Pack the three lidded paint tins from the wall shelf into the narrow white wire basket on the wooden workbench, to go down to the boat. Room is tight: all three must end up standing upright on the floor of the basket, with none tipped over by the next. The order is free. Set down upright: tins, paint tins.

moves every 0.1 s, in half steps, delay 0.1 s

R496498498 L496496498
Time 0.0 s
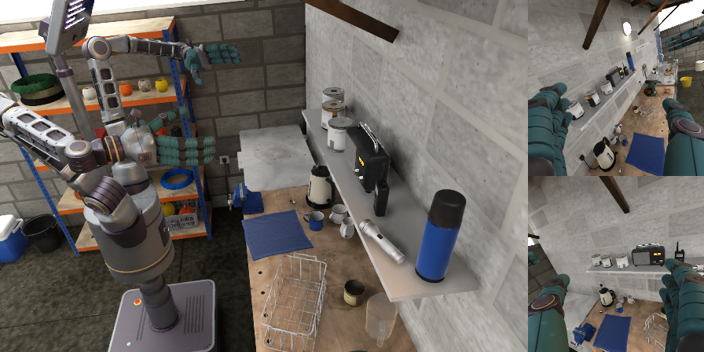C535 R428636518586507550548522415202t500381732i537616735m500616735r463616735e261612533 L429638691566507425428533439202t500620732i537383734m500383734r463383734e291605685

R496494498 L496492498
R498484498e500486500 L498482498e500486500
R498468498e502470498 L498470498e502470502
R498456498e500456500 L498456498e502458500
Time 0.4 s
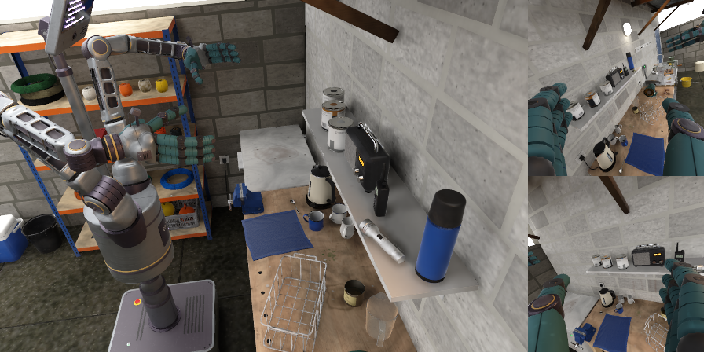C535 R428634518586507550548522415202t500381732i537616735m500616735r463616735e261611533 L429636691566507425428533439202t500620732i537383734m500383734r463383734e291605685

R496448498e500456502 L496448498e500456500
R496444498e500456502 L496442498e498456498
R496448498e500456500 L496448498e498456500
R498452498e500456498 L496450498e500456500
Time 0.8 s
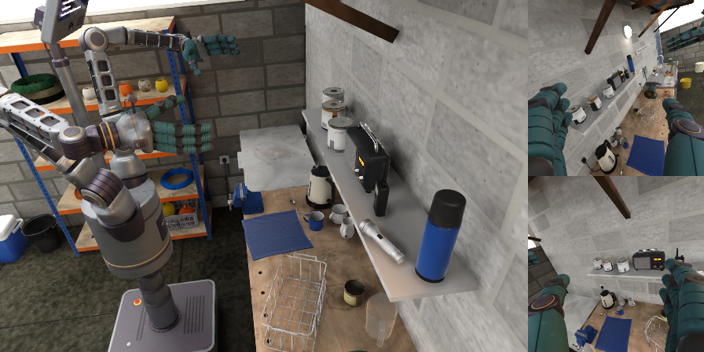C535 R428623518586507550548522415202t500381732i537616735m500616735r463616735e261602533 L429625691566507425428533439202t500620732i537383734m500383734r463383734e291596684

R498454498e500456498 L498454498e502456500
R498456496e500456498 L498454498e502456500
R496454496e500456500 L498454498e500456502
R496454498e500456500 L496454498e500456502
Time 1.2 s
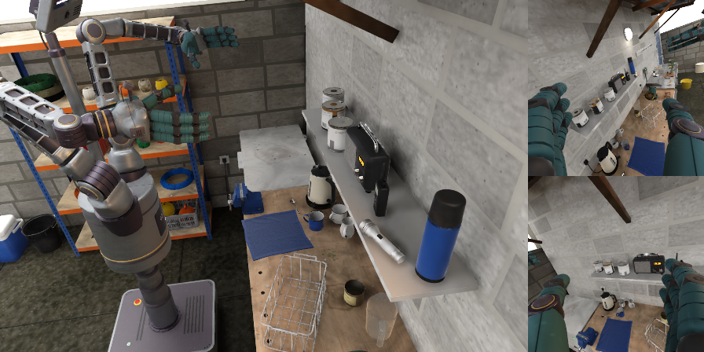C535 R429614518586507550548522415202t500381732i537616735m500616735r463616735e261593533 L429616692566507425428533439202t500620732i537383734m500383734r463383734e291587684

R496452498e500456500 L496452498e500456500
R496456498e500456498 L496454498e502456500
R498456498e500456498 L498454498e502456500
R498462498e502456498 L498462496e502456502
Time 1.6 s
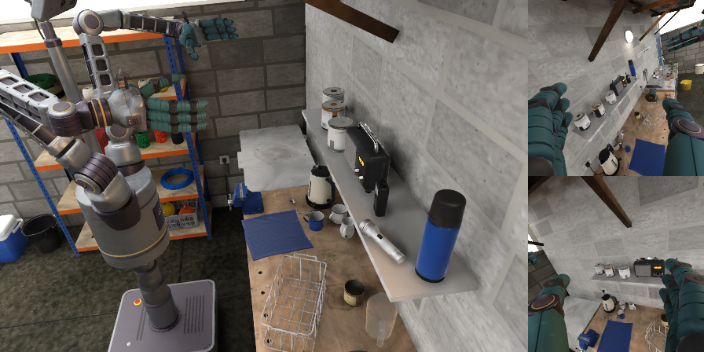C535 R428605518586507550548522415202t500381732i537616735m500616735r463616735e261584533 L429607692566507425428533439202t500620732i537383734m500383734r463383734e291577684

R498474498e502464498 L498474496e502464502
R496488496 L496488498
hold
L496496498
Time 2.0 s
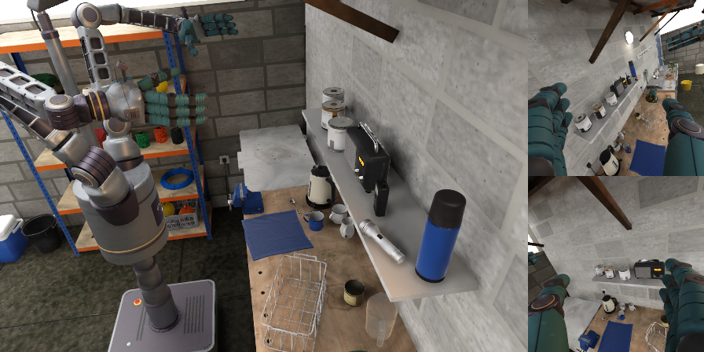C535 R428601518586507550548522415202t500381732i537616735m500616735r463616735e261577532 L429603692566507426428533439202t500620732i537383734m500383734r463383734e291570685

hold
hold
L514508503501498508500t500496500i500504500m500504500r500504500
L533522509499498516500t500491500i500509500m500509500r500509500
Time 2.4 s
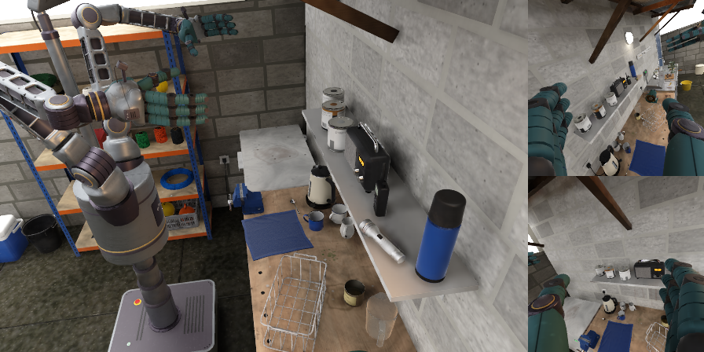C535 R428601518586507550548522415202t500381732i537616735m500616735r463616735e261577532 L429603692566507426428533439202t500619732i537383734m500383734r463383734e291571685

L553538516500498526500t500488500i500512500m500512500r500512500
L570550520499494532500t500490500i500511500m500511500r500511500
L580554519499492534500t500492500i500511500m500511500r500511500
L580556517501492534500t500494500i500511500m500511500r500511500
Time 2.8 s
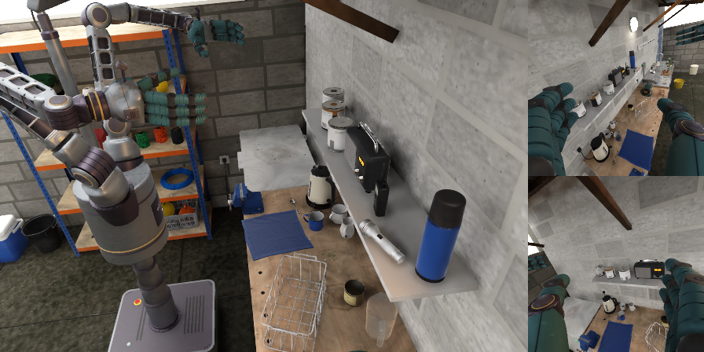C535 R428601518586507550548522415202t500381732i537616735m500616735r463616735e261577532 L442613696565520427424517437181t500607732i537398735m500398735r463398735e301571688

L580558517503490534500t500494500i500511500m500511500r500511500
L580558515505486534500t500493500i500511500m500511500r500511500
L581556513505484532500t500492500i500511500m500511500r500511500
L583556511506482530500t500491500i500511500m500511500r500511500
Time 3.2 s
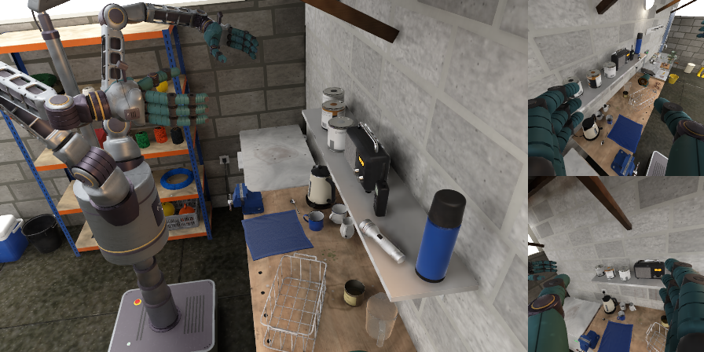C535 R428601518586507550548522415202t500381732i537616735m500616735r463616735e261577533 L459626700561538431426497433159t500599733i537412735m500412735r463412735e317574694

L585556509508482527500t500491499i500511500m500511500r500511500
R498498498 L587554505508480527500t500491499i500504500m500504500r500504500
L589552503510480525500t500491499i500504500m500504500r500504500
L590550500512478523500t500490500
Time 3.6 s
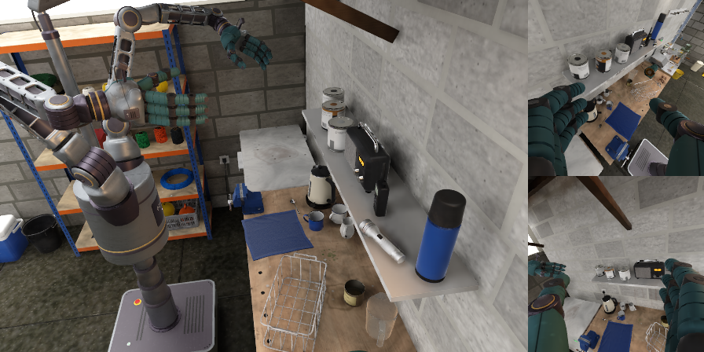C535 R428601518586507550548522415202t500381732i537616735m500616735r463616735e260577533 L478639703558554439436484425138t500588732i537422735m500422735r463422735e332578696

L592546498512478521500t500499500
L594542494514476519500t500493501i500506500m500506500r500506500
L595540488515474517500t500497500i500501500m500501500r500501500
L597536484515474515500t500493500i500502500m500502500r500502500
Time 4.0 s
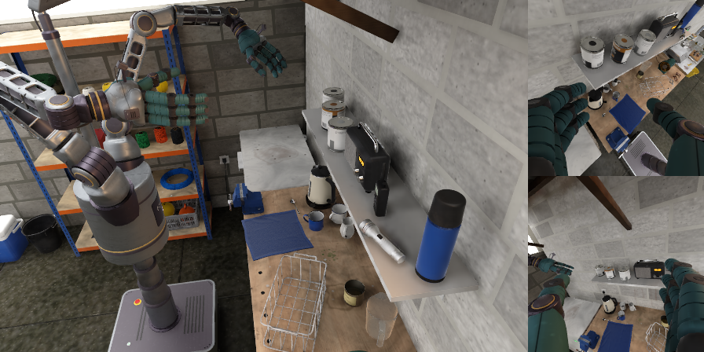C535 R428601518586507550548522415202t500381732i537616735m500616735r463616735e260577533 L498650703555568451450480416128t500582732i537426735m500426735r463426735e349583695

L598530478515474511500t500498500i500498500m500498500r500498500
L600526474517474507500
L599520466516476505500
L599514460516476503500
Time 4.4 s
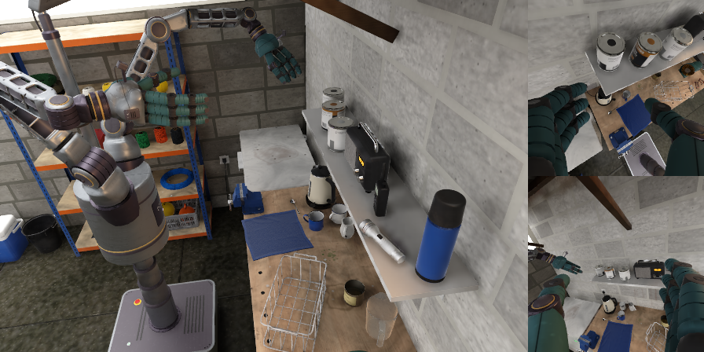C535 R429601518586507550548522415202t500381732i537616735m500616735r463616735e260577533 L519658700554578468467484407126t500579732i537425735m500425735r463425735e366589687

L598506452516476497500
L594502446516476495500
L588496442515478493500
L581492441513482491500
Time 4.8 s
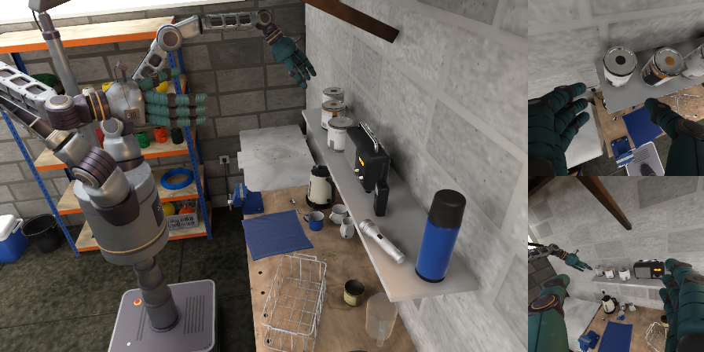C535 R429601518586507550548522415202t500381732i537616735m500616735r463616735e260577533 L539660690556581484482492402126t500579732i537425735m500425735r463425735e382595675

L564490450511486491500
L545492466509490491500
L523492484
hold
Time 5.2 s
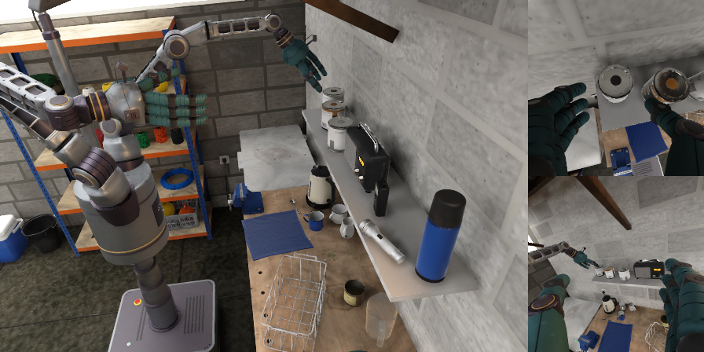C535 R429601517586507550548522415202t500381732i537616735m500616735r463616735e260577533 L553660681560580495491500400126t500579732i537425735m500425735r463425735e391601663

hold
hold
hold
L496498500
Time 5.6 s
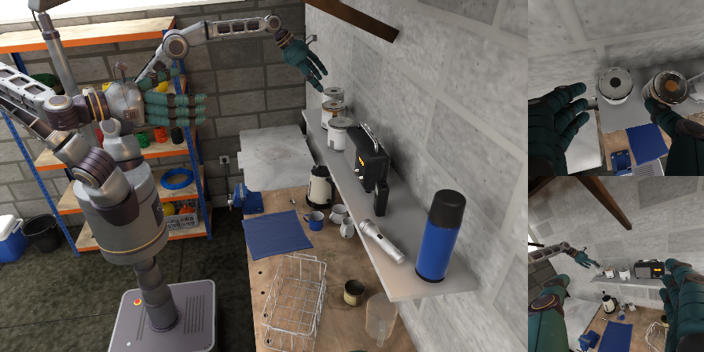C535 R428601517586507550548522415202t500381732i537616735m500616735r463616735e260577533 L553659681561579495491500400126t500579732i537425735m500425735r463425735e391600662

L504504500
L516516501
L528530502
L538542501
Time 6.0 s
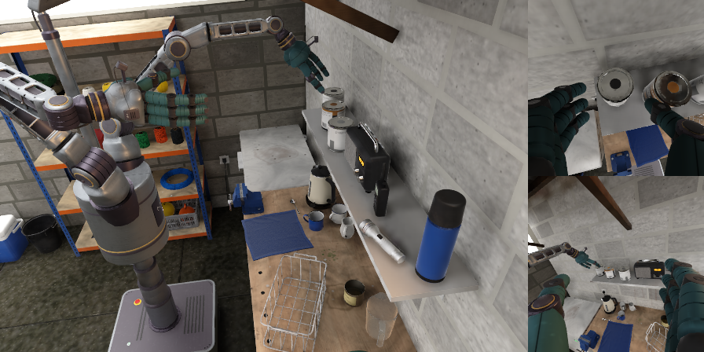C535 R428601517586507550548522415202t500381732i537616735m500616735r463616735e260577533 L555662681561579495491500400126t500579732i537425735m500425735r463425735e393602662

L542544498t500494500i500505500m500505500r500505500
L540542501500498498500i500503500m500503500r500503500
L536534499t500498500i500501500m500501500r500501500
L528530500t500499500i500501500m500501500r500501500
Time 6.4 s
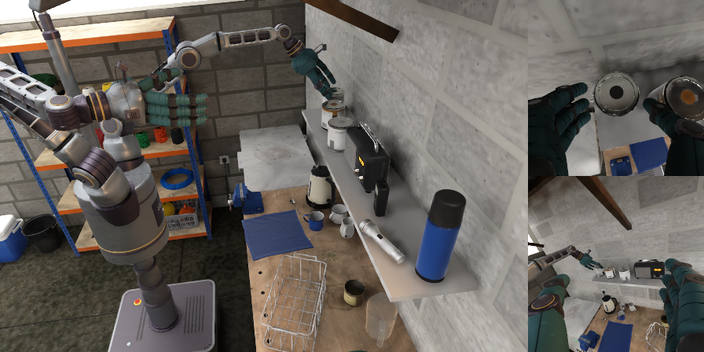C535 R429601517586507550548522415202t500381732i537616735m500616735r463616735e260577533 L564671681560580495492500400119t500575732i537427735m500427735r463427735e402614662

L522524498t500491500i500506500m500506500r500506500
L518522500t500500499i500501500m500501500r500501500
L512516501t500493500i500504500m500504500r500504500
Lt500503500i500499500m500499500r500499500
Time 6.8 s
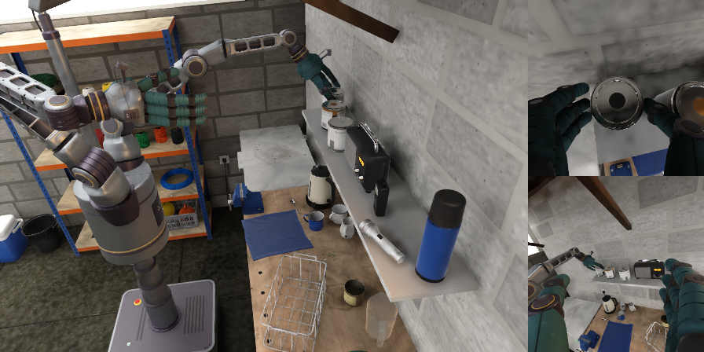C535 R428601517586507550548522415202t500381732i537616735m500616735r463616735e260577533 L570677681561579495492500400113t500571732i537430735m500430735r463430735e408623662

Lt500502500i500499500m500499500r500499500
hold
Lt500494500i500506500m500506500r500506500
Lt500488500i500512500m500512500r500512500
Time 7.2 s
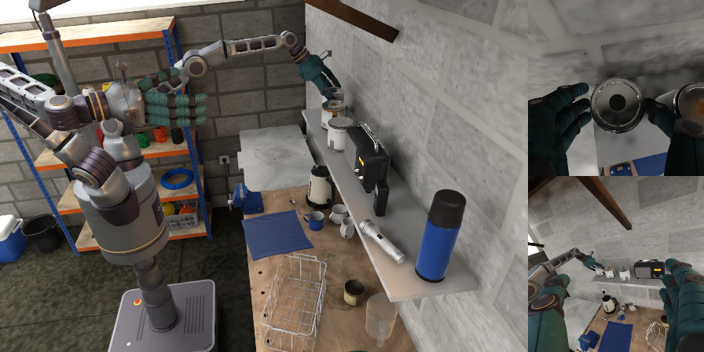C535 R428601517586507550548522415202t500381732i537616735m500616735r463616735e260577533 L570678681561579495492500400114t500573732i537430735m500430735r463430735e408624663

L498498500i500512500m500512500r500512500
Lt500501500i500512500m500512500r500512500
Lt500497500i500499500m500502500r500499500
Lt500488498i500501499m500505499r500501499
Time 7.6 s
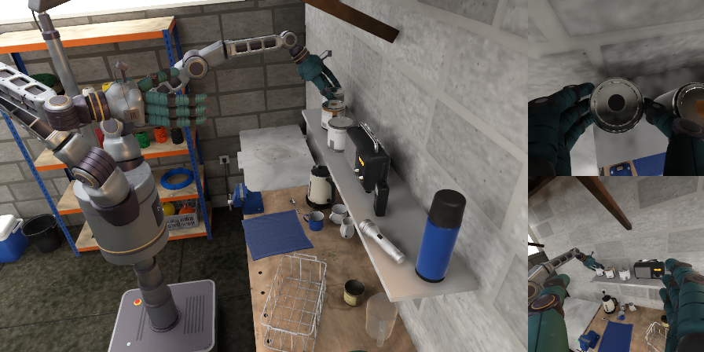C535 R428601517586507550548522415202t500381732i537616735m500616735r463616735e260577533 L570678681561579495492500400100t500568732i537444735m500439735r463444735e408624662

Lt500478497i500504499m500508499r500504499
Lt500477497i500507499m500511499r500507499
Lt500477497i500510499m500517498r500510499
Lt500477497m500518498r500511499
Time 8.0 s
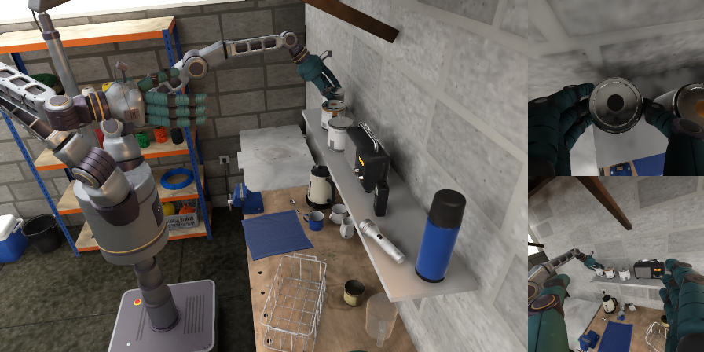C535 R428601517586507550548522415202t500381732i537616735m500616735r463616735e260577533 L570678680561579495492501400098t500563732i537443734m500437735r463443734e408624662

hold
Lr500510499
hold
L490488503
L482472500
L465460493
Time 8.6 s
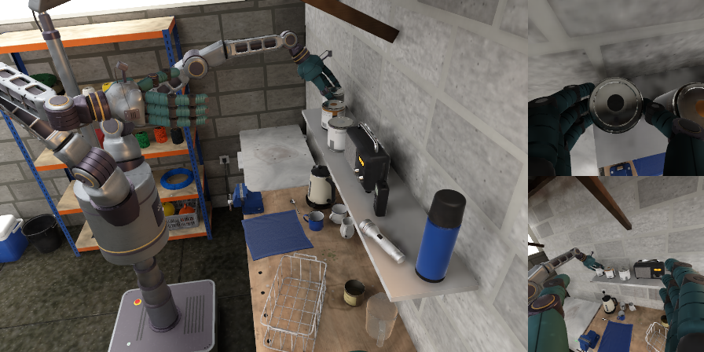C535 R429601517586507550548522415202t500381732i537616735m500616735r463616735e260577533 L570678680561579495492501400098t500564732i537444734m500437735r463444734e408624662

L444456483
L424458478
L409470471e428408480
L401480470e424414480
